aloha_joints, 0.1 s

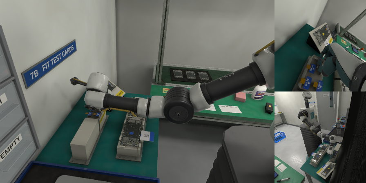R joints 46 4 44 -35 -83 93, 611 -378 68, 14 -1 -99, -1 -100 1, 1, tips 18 35 106, 19 57 108, 7 43 68, -10 41 61, -21 40 55. Torso joints 418. Base. Camera 342 310 594, 11 -85 -51, -99 -16 4
[0.806, 0.069, 0.774, -0.607, -1.441, 1.624, 0.01, 0.018, 0.035, 0.106, 0.019, 0.057, 0.108, 0.007, 0.043, 0.068, -0.010, 0.041, 0.061, -0.021, 0.040, 0.055, 0.418, 0.000, 0.000, 0.000]

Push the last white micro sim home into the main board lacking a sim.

[0.804, 0.068, 0.784, -0.607, -1.449, 1.620, 0.00, 0.018, 0.036, 0.106, 0.019, 0.055, 0.107, 0.007, 0.043, 0.068, -0.010, 0.040, 0.062, -0.021, 0.040, 0.055, 0.418, 0.000, 0.000, 0.000]
